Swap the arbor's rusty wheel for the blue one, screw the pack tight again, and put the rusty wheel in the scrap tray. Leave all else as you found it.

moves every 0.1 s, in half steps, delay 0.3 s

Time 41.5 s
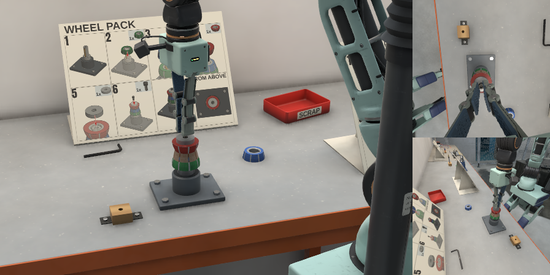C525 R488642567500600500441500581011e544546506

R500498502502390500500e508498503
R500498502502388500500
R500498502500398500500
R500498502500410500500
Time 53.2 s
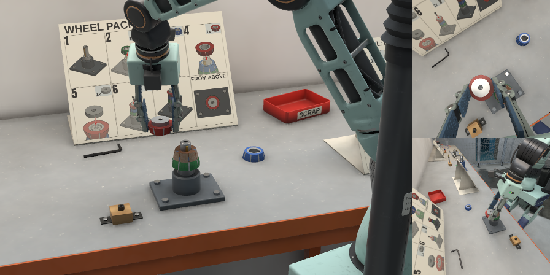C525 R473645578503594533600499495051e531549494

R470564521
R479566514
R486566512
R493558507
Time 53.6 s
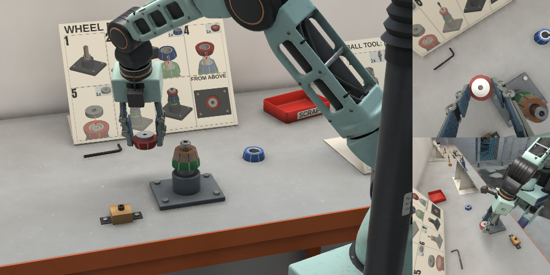C525 R465658585502594534600499495051e520558501

R496546501
R498532500
R500522500
R500510500
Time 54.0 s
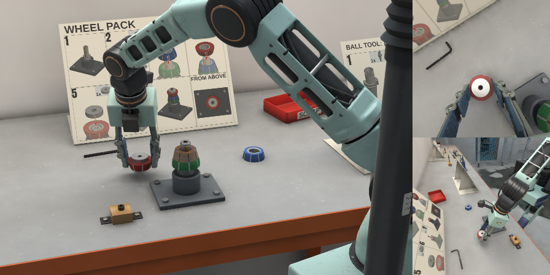C525 R462672587502594534600500495051e513566504

hold
hold
hold
R500498500500500500517
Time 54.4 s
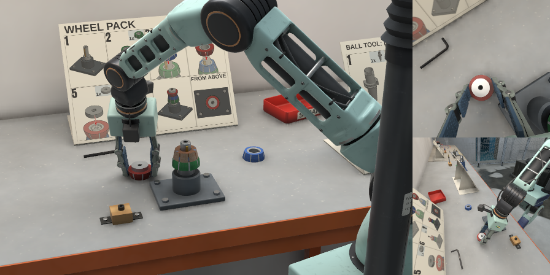C525 R462676587502594534600500495051e511568505

hold
hold
hold
hold
hold
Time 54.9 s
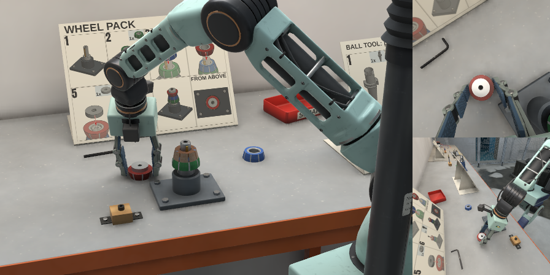C525 R462676587502594534600500495064e511568505

R502490500
R502472500
R503444496500500500504
R507418493
R524404482
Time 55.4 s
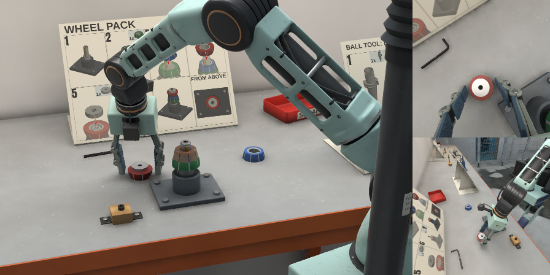C525 R462674587502594534600500495068e512567505

R545404467
R562414450e570436450
R578432439
R583458434
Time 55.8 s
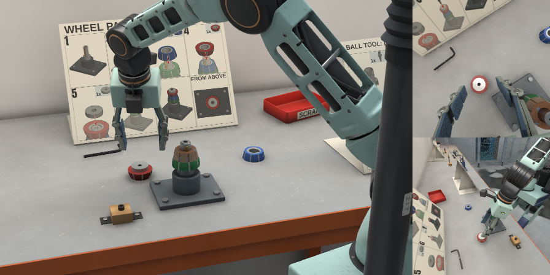C525 R465657584501594534600500496072e519560502

R580488441
R559516456
R531538477
R509546494
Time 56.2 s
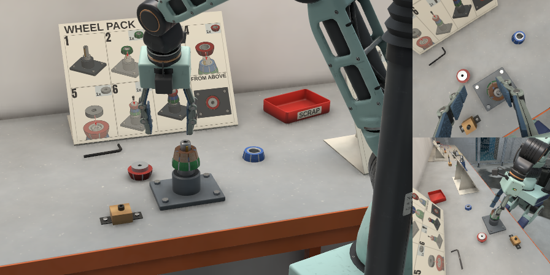C525 R482644571501594535600501496072e537546491

R502542498
R502530498500500500460
R500514500500500500460
R500502500500500500460
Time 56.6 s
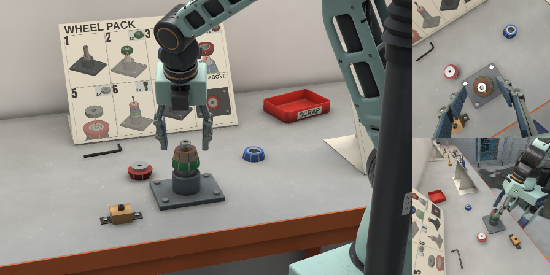C525 R488652567502594534600500496072e542543489

R500500500500500500460
R500500500500500500460
R500500500500500500490
R500500500500500500490
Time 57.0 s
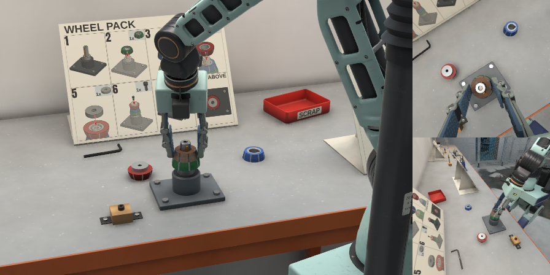C525 R488654567502594534600500495048e540544489

R500500500500500500490
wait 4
R500486500
R500472500
R500460500
R500458500
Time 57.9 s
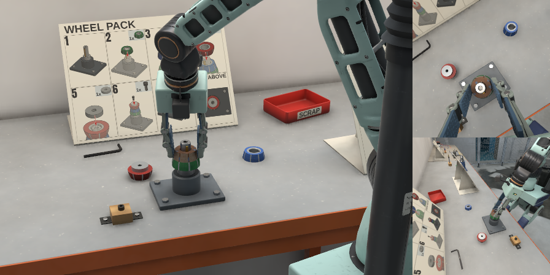C525 R488654567502594534600500495048e540544489

R500458500
R504460503
R526474511
R555492522
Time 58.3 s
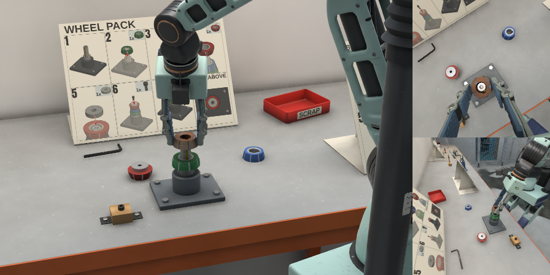C525 R488646567502594534600500496048e544543488

R579518533
R591542537
R591562537
R585574534
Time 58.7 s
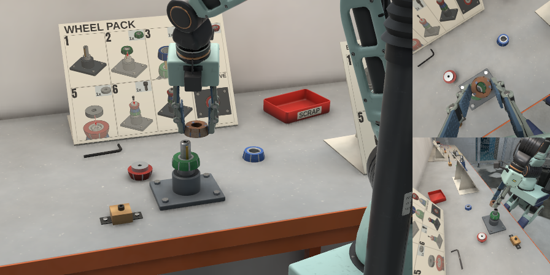C525 R496642570501594534600500496047e550541489

R574586528
R555588520
R536580513
R519564508
